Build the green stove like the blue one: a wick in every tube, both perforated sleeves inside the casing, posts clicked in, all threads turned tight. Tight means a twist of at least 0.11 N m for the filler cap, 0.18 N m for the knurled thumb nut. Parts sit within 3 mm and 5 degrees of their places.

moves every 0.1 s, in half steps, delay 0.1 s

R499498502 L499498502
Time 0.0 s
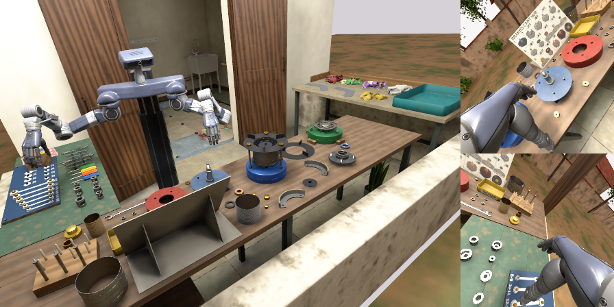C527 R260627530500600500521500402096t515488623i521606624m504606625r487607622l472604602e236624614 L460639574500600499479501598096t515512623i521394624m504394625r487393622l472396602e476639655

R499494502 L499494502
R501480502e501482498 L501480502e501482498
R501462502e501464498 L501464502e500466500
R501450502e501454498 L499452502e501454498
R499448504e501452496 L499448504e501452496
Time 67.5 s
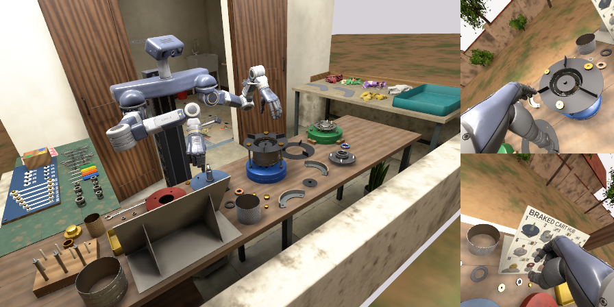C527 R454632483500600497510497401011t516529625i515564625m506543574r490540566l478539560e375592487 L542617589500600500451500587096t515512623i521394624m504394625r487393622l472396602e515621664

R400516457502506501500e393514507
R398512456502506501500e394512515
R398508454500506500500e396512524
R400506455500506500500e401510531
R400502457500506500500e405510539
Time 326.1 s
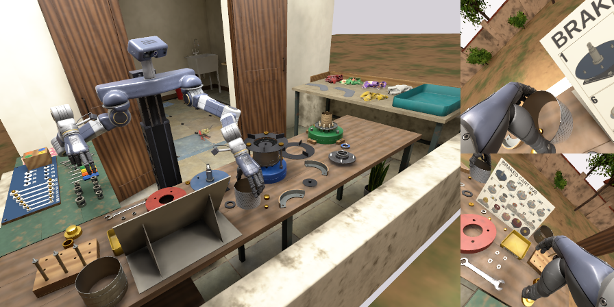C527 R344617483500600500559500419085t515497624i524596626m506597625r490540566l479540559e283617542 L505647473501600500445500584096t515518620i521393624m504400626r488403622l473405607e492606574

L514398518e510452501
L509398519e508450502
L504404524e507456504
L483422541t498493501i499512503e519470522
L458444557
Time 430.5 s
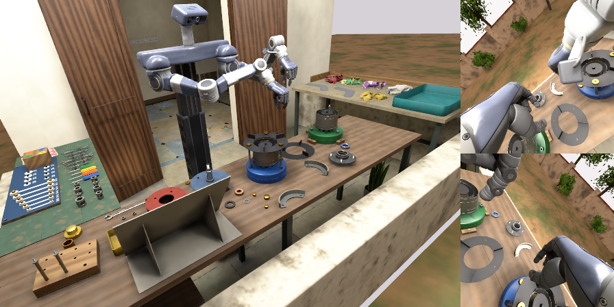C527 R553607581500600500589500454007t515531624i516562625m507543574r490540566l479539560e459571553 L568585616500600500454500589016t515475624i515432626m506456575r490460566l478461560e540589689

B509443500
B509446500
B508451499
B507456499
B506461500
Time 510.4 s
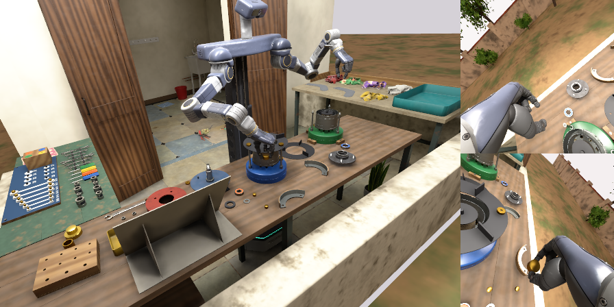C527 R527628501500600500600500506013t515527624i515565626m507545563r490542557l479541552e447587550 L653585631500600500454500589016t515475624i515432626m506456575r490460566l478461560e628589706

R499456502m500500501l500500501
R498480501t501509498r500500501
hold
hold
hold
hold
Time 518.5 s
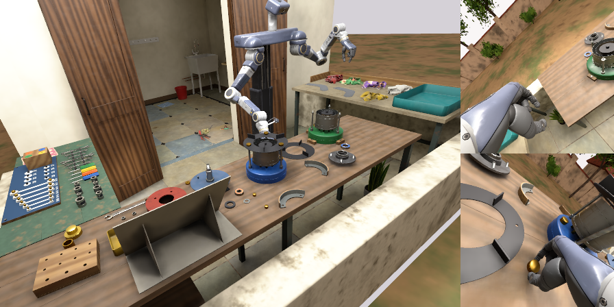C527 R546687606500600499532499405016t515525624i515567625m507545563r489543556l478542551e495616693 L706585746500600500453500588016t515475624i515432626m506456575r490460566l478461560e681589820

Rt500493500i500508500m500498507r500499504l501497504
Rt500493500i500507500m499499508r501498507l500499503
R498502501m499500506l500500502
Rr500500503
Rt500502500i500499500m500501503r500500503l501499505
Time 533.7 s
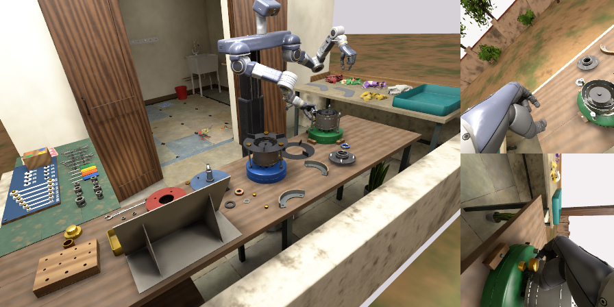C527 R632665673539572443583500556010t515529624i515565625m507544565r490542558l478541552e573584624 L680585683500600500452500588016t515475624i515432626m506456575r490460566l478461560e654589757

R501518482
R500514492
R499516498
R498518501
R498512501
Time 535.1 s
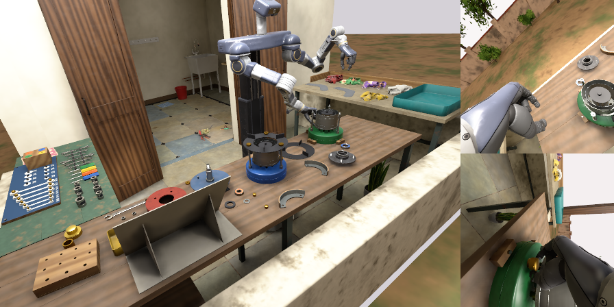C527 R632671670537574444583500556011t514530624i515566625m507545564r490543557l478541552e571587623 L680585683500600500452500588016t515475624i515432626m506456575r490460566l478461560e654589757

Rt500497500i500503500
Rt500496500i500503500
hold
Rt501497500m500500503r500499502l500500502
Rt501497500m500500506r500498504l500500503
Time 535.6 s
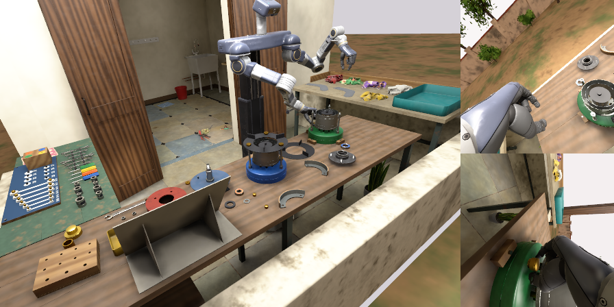C527 R632671670537574444583500556017t514525624i515570625m507544565r490542558l478541553e571587623 L680585683500600500452500588016t515475624i515432626m506456575r490460566l478461560e654589757

R498488501m500500506r500500504l501499503
R495478503m500500502r500501504l501500502e505482497
R495474503m499500502r500500502l500500502
R497476503m499500502r500500502l500500502
R498484501m500500502
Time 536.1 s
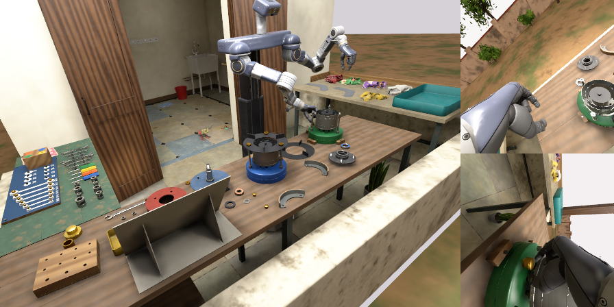C527 R632667671537574444583500556019t514523624i515571625m506544571r490542563l478540557e572584622 L680585683500600500452500588016t515475624i515432626m506456575r490460566l478461560e654589757

Rm500500502r500499501l501500501
R498498501m500500502r500499501l501500501
Rm500500502
Rr500499501l500499501
hold
R496498501500498500500t501503501i500496500
R495496503499490498500t501511500i501488500
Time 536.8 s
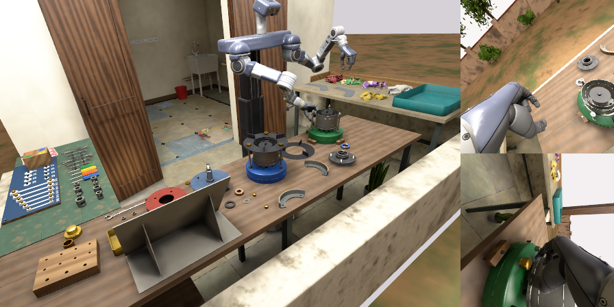C527 R632666671538574444583500556018t514524624i515570625m506543574r490540566l478539559e572583622 L680585683500600500452500588016t515475624i515432626m506456575r490460566l478461560e654589757

R497496505495478497500t501511500i501488500
R497496503497470497500t500502500i500498500
R496498501499466498500t500506499i500494498m500500499r500500499
R494498498500464500500t500503500i500497500m499500500r500500501e474494458
R495498497500462500500m500500501r500500501
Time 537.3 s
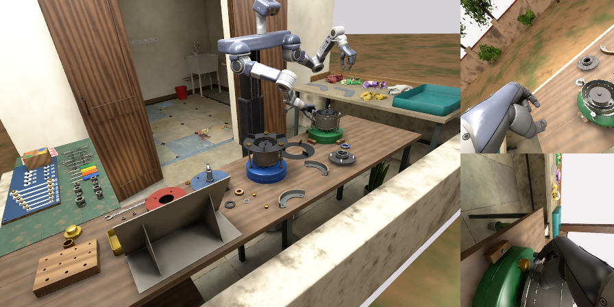C527 R632665672553572455565500576001t515535624i516558625m506544574r490540565l478539559e569580615 L680585683500600500452500588016t515475624i515432626m506456575r490460566l478461560e654589757

R495498497501464498500m500500501
R495500497500468500500t500507498i501493498m500500498r500500498l501500499
R496500499500482500500t500502499i501497499m500500499r500500499l501500500
R498498499500494500500t500506498i501494498m500500498r500500499l500500499
Rt499497501i499504501m500500501r500500501l500500501
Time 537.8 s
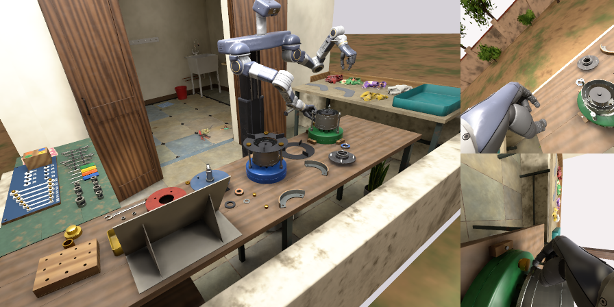C527 R632665672562572468546500589000t515539623i517553624m506544573r490540565l479539559e564579609 L680585682500600500452500588016t515475624i515432626m506456575r490460566l478461560e654589757

hold
Rt500497501
hold
R498502499
R496512499
R498520501500508500500
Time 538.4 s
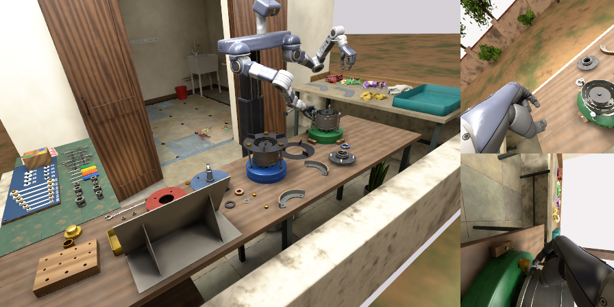C527 R632666672562572468546500589000t515536624i516557625m506544574r490540566l479539559e564580609 L680585683500600500452500588016t515475624i515432626m506456575r490460566l478461560e654589757

R504512507501544498500e493570527
R508504510501584498500e484624560
R506504508499608502500t501503499i500498499e503622604
R505504505499616502500t502509498i501493498m500500498r500500498l500500498e529582640
R502504507499608502500t503514496i502488496m500500497r500500497l501500497
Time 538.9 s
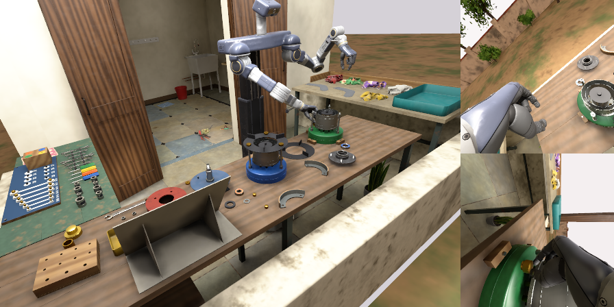C527 R633668672531572438590499544000t513535624i516557625m506544574r490540566l479539559e565603629 L680585682500600500452500588016t515475624i515432626m506456575r490460566l478461560e654589757

R500504506500596500500t503515495i502488495m500500497r500500497
R498502506500582500500m500500497r500500497l501501497
R494494507500548500500t504512496i501491497m500500497r500500497
R490488506500510500500t504506498i502491497m500500497r500500497l500500498e510490511
R489486503500464500500t503506498i502488496m500500497r500500497l500500498e495498443
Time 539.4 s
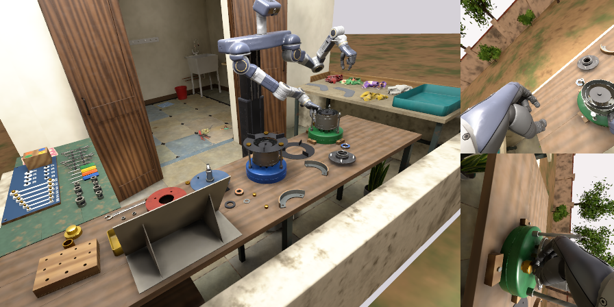C527 R633667672485572432597499478000t513544622i516555625m506544569r490540561l479540555e571604651 L680585683500600500452500588016t515475624i515432626m506456575r490460566l478461560e654589757

R487490503500428500500t501493503i499503501m500498504r500500503l500500502e476502396
R484494498500410500500l500499503e462492372
R485496496500396500500e455468360
R487500494500390500500m500501502r500500502l500500502e452446361
R487504494500396500500i500501500r500500502e457430381
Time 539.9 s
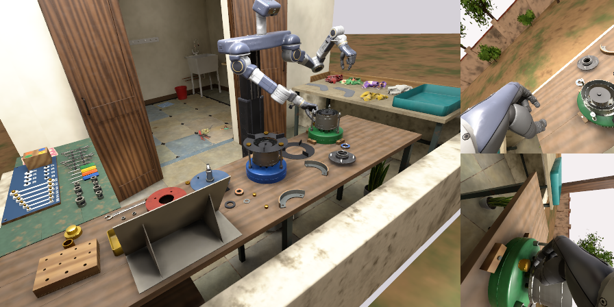C527 R632665672536572440586499551000t515537625i516556625m506542573r490540564l479539557e561598618 L680585682500600500452500588016t515475624i515432626m506456575r490460566l478461560e654589757

R488506493500406500500m500501501r500500502l501500502
R491510494499440502500m500501501
R497514497499482502500l500500501
R505510505502534501500e492556529
R511506507502578501500e501594573
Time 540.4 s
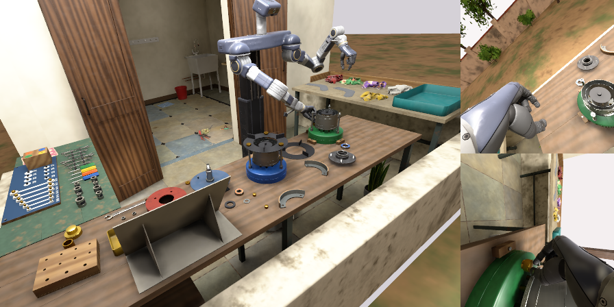C527 R631667672561572465550500587000t514536625i516558625m506544574r490540566l479539559e555594608 L680585682500600500452500588016t515475624i515432626m506456575r490460566l478461560e654589757

R511504507500602500500t502501499e526590612
R512506503498612499500e545566640
R510506503499610502500t503502499e552538648
R504504501499600502500i500501501e549512641
R501504502500590500500t504504499
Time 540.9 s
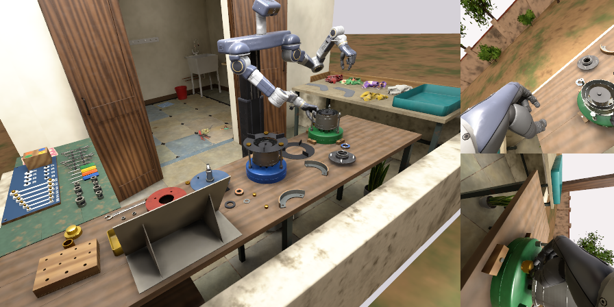C527 R633668672508572431599500512002t512534624i516558625m506544574r490540566l478539559e566608642 L680585683500600500452500588016t515475624i515432626m506456575r490460566l478461560e654589757

R497496503500560500500
R494488500t506505500i500499500
R492486498500478500500t505505499i500497499
R490490497501438498500e473510408
R484494498501416498500t499500500e459506381
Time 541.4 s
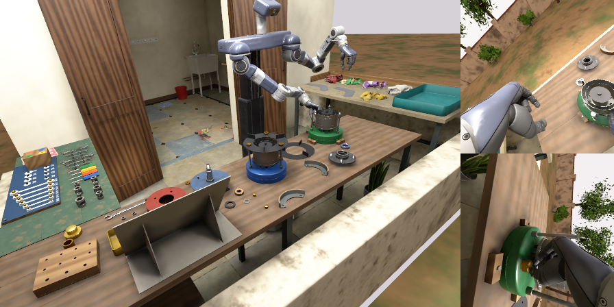C527 R633666672494572431600500492000t518539624i516557626m506544574r490540566l478539559e566608642 L680585683500600500452500588016t515475624i515432626m506456575r490460566l478461560e654589757

R484496498500402500500t497498501e449490366
R486498498500394500500e446466361
R487500494500396500500e453440374
R488504493500402500500e466422396
R490510491500426500500e481436433
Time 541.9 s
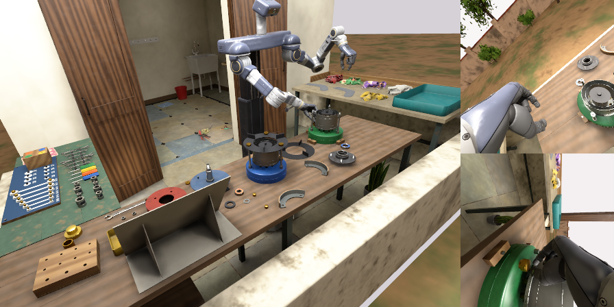C527 R632666672552572454566500575000t515537625i516557626m506544574r490540566l478539559e553597609 L680585682500600500452500588016t515475624i515432626m506456575r490460566l478461560e654589757

R495514495502464501500
R503512503502514501500e492530514
R507510506500562500500i500501500
R511508507499590502500t501500500
R511506505499602502500e539572624
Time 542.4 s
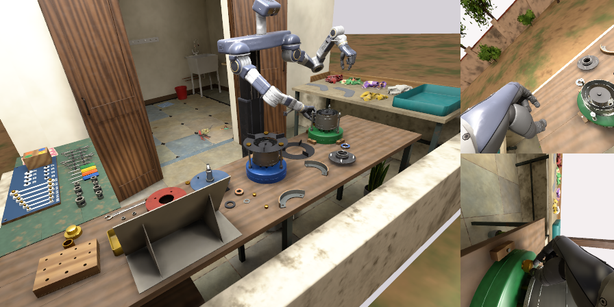C527 R632667672551572452569499572000t513536625i516556625m506544574r490540566l478539559e553606616 L679585683500600500452500588016t515475624i515432626m506456575r490460566l478461560e654589757

R510506503499606502500t503501499e554542639
R508506500500602500500i500502501e558516640
R504506499500594500500t504503499i499503501e555494635
R502506499500582500500
R498506501500552500500t505504499i499504501
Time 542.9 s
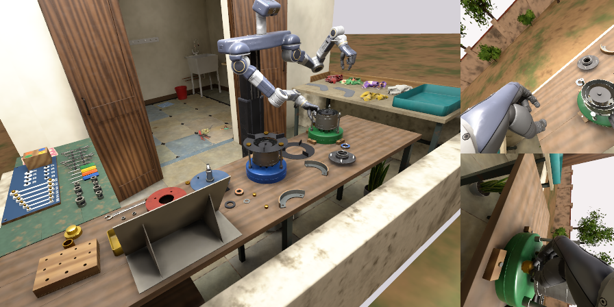C527 R633668672494572431600500492000t513534624i516555625m506544574r490540566l478539559e566610650 L680585683500600500452500588016t515475624i515432626m506456575r490460566l478461560e654589757

hold
Rt506504500
Rt506504500i499503501
R494504500t506504500
R494496500t507504500
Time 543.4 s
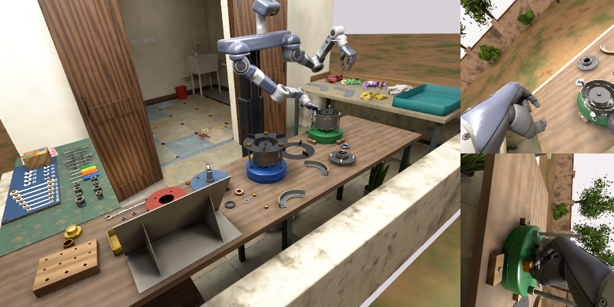C527 R633668672485572432597499477000t513536624i516557626m506544574r490540566l478539559e567609654 L679585682500600500452500588016t515475624i515432626m506456575r490460566l478461560e654589757

R494490500500494500500
R492490500500462500500i500502500
R488492499500430500500t503503499i500501500
R484494498500414500500
R484496498500404500500t497498500i500499500
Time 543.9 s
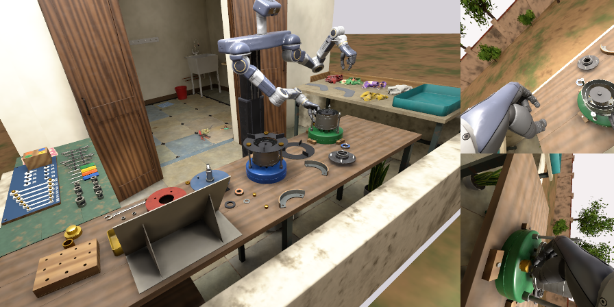C527 R633666672509572431599500513000t520540624i516559626m506544574r490540566l478539559e559613635 L680585683500600500452500588016t515475624i515432626m506456575r490460566l478461560e654589757

R486498496500400500500t496497500i500498499e438476369
R487502494502402501500t496497500e456444377
R490506491502406501500i500499500e477416392
R492510492500432500500e491430431
R496514493499470502500e497472474
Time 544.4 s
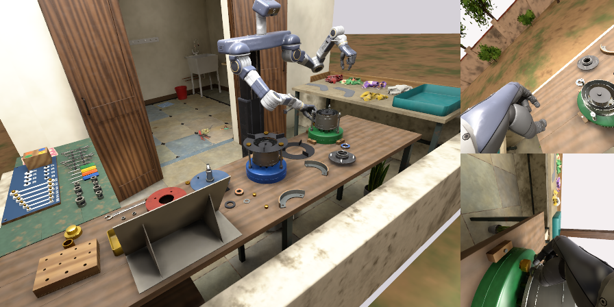C527 R631666672560571463552500585000t515537624i516557626m506544574r490540566l478539559e548600606 L680585682500600500452500588016t515475624i515432626m506456575r490460566l478461560e654589757

R501512502501518502500e497530520
R507508506502566501500e500574568
R511506507500592500500e517586608
R510506503500600500500t502502500e538566628
R508506500499602502500e558534633
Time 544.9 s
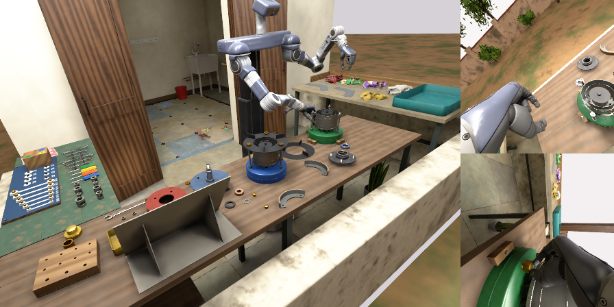C527 R632668673540572443582499557000t513534625i516556625m506544574r490540566l478539559e551614625 L679585683500600500452500588016t515475624i515432626m506456575r490460566l478461560e654589757

R507508498499600502500t503503500e571502631
R507508496500594500500t503504499i500502500e572478627
R503504497500584500500t504504499e558468615
R497496497500552500500
R494490500500512500500t505504500i500502501
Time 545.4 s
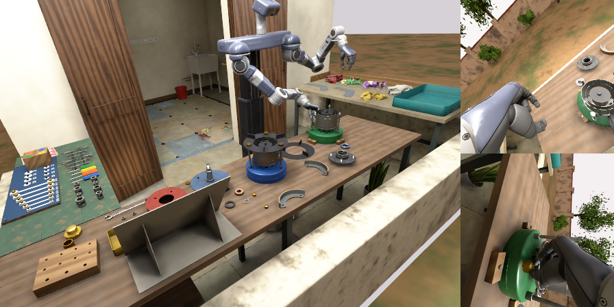C527 R633668672486572432598500480000t514535624i516557625m506544574r490540566l478539559e566610653 L680585683500600500452500588016t515475624i515432626m506456575r490460566l478461560e654589757

R492488500500464500500t504504500
R486492498500430500500i500499500
R482496497500416500500t499499500e422538390
R484496498501410498500t498497500e407530392
R488496497501406498500t498497500
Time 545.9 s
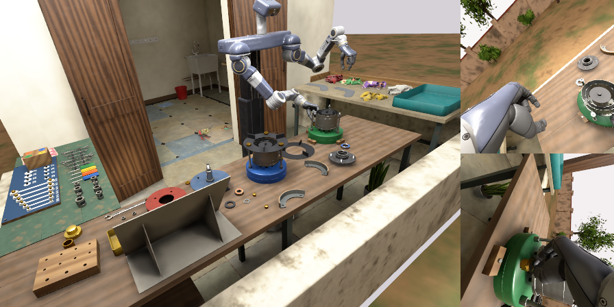C527 R632666672520572434596500529000t517538624i516557626m506544574r490540566l478539559e551617630 L680585682500600500452500588016t515475624i515432626m506456575r490460566l478461560e654589757

R491498495500404500500t498499500
R491502494500404500500e476424382
R490510489502426501500
R495516488501464502500
R502514499502514501500
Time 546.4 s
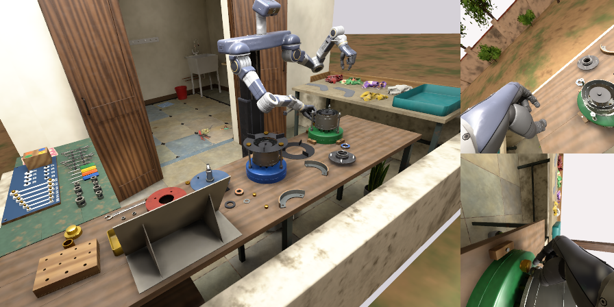C527 R631667672562572467547500588000t515537624i516558626m506544574r490540566l478539559e543605607 L680585682500600500452500588016t515475624i515432626m506456575r490460566l478461560e654589757

R509508506500564500500e487584581
R509506506499594502500e509590620
R507506504499598502500t502502499e537558626
R506508500500594500500e562520618
R506508500500592500500t503503499e581488608
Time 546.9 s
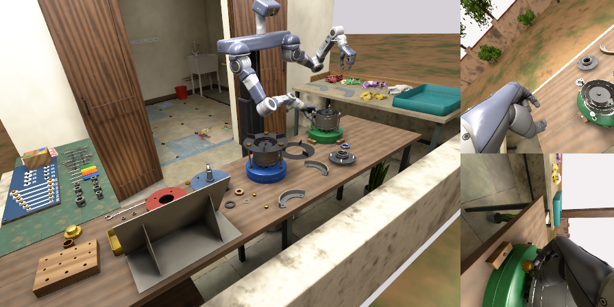C527 R632668673530572438590500543000t513535625i516556625m506544574r490540566l478539559e549620633 L679585683500600500452500588016t515475624i515432626m506456575r490460566l478461560e654589757

R505508497500590500500e591464607
R505506497500588500500i500502501e582454613
R500498500500562500500t503504500
R496490501
R492488498502478501500t503504499
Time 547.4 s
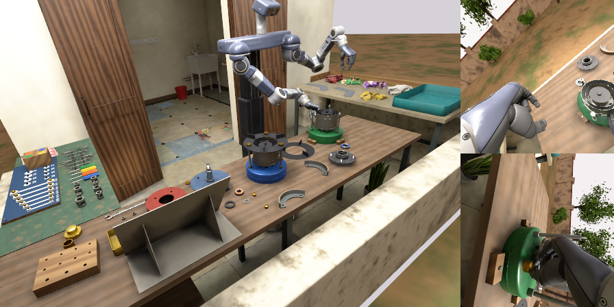C527 R633667672485572432598500478000t515536625i516557626m506544574r490540566l478539559e564612654 L680585683500600500452500588016t515475624i515432626m506456575r490460566l478461560e654589757

R488492497502438501500t502503499
R482496499500418500500t499500500e409554405
R484496500500414500500t498498500i500499499e395548412
R488494497501414498500e406522411
R491496495501412498500e427490400
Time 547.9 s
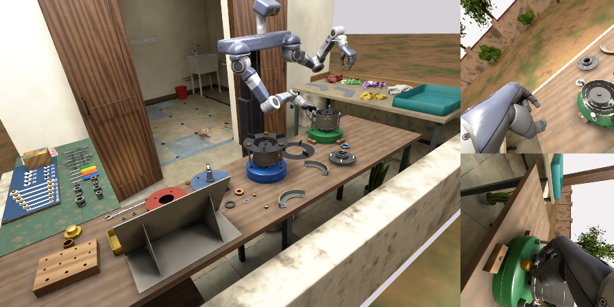C527 R632666672527572436592500540000t516538624i516557625m506544574r490540566l478539559e543622630 L679585682500600500452500588016t515475624i515432626m506456575r490460566l478461560e654589757

R491502495500406500500e459452383
R490508489500410500500e492420382
R491514485500444500500e505440427
R498516491502488501500e502486484
R505512505501538502500e497544551
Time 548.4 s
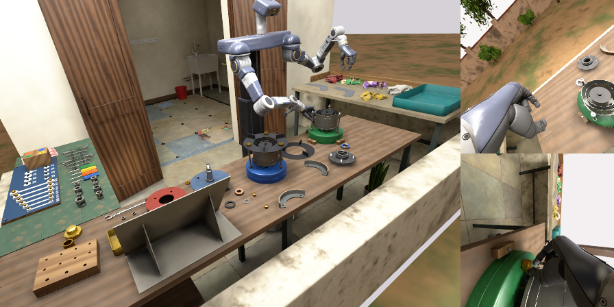C527 R631667672562571468546499589000t515537624i516557625m506544574r490540566l478539559e537611610 L680585682500600500452500588016t515475624i515432626m506456575r490460566l478461560e654589757

R509508506499580502500e501578606
R509506505499594502500i500500501e523566624
R506508500499592502500t503502500e553528611
R507508498500590500500t504502501i500501501e578496602
R507508496500590500500t504502500e589478600
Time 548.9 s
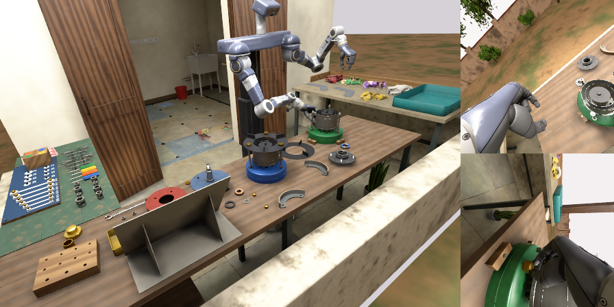C527 R632668673527572436592500539000t513535624i516556626m506544574r490540566l478539559e547622637 L680585683500600500452500588016t515475624i515432626m506456575r490460566l478461560e654589757

R507508496500592500500t505503500i500502500e589464609
R503508495500584500500e575456605
R499506498500552500500
R494506498t506503500i500502501
Rt507503499
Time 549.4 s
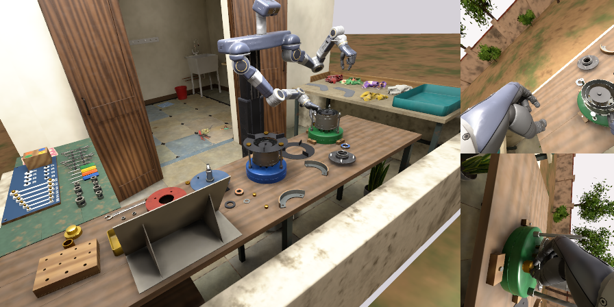C527 R633668672485572432598500478000t513536625i516557625m506544574r490540566l478539559e562615657 L680585683500600500452500588016t515475624i515432626m506456575r490460566l478461560e654589757

hold
Rt507503499i500502500
hold
R496502499
R494494498t508503499i500501500
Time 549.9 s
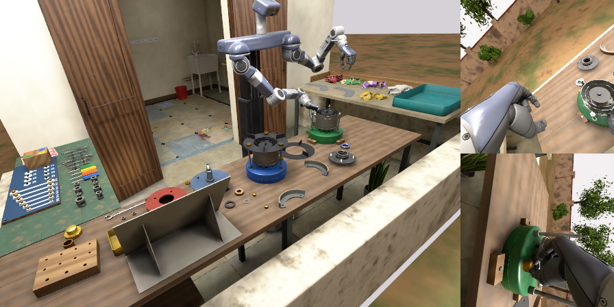C527 R633668672485572432598499478000t514536624i516558625m506544574r490540566l478539559e562615656 L680585683500600500452500588016t515475624i515432626m506456575r490460566l478461560e654589757

R494490498502486501500
R492492500500452500500i499500500
R487492501500426500500t503503499i500499500
R484494498500418500500t501504499
R486498496501418498500t498502500i500499500
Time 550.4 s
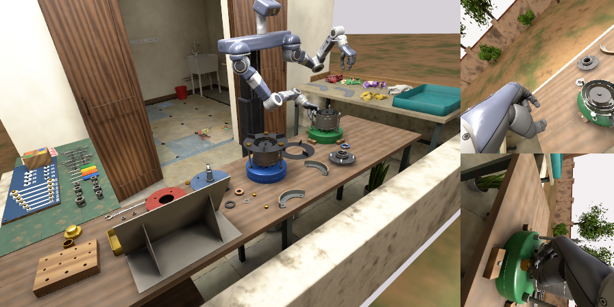C527 R632666672511572432599501517000t521538624i516558626m506544574r490540566l478539559e548623639 L680585683500600500452500588016t515475624i515432626m506456575r490460566l478461560e654589757

R488500497501418498500t495499501
R491498495500418500500t495498501
R493500496500416500500t497498500e468456394
R494504492500422500500e512418379
R493514486502452501500
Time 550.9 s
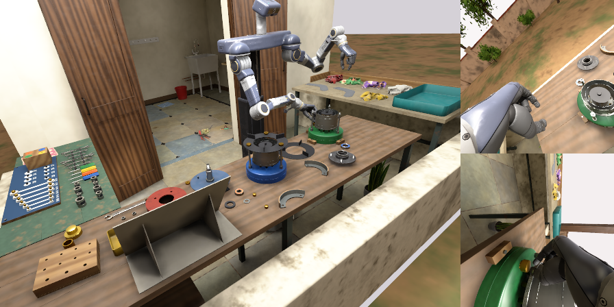C527 R631666673557571459558500582000t515537624i516557626m506544574r490540566l478539559e534617615 L680585683500600500452500588016t515475624i515432626m506456575r490460566l478461560e654589757

R499518489501490502500
R503512503499536502500e500536546
R506506508499572502500e503566598
R507508504499588502500e525556614
R506508502500590500500e559520598
